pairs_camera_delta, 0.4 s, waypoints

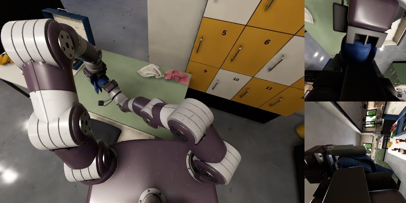R -293 -141 721, -70 -72 -1, -17 16 97, 9. L -293 -126 732, -27 25 93, -66 66 -36, 66. Base. Head 0 60. Camera 1074, 0 -50 -87

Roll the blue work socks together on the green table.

R: position x=+0 y=+0 z=+0 rotation rx=+0.1 ry=+0.1 rz=+0.0 grip=-8 | L: position x=+1 y=-1 z=+1 rotation rx=-0.2 ry=+0.0 rz=+0.0 grip=-4 | base forward=+0 left=+0 turn_left=+0.0
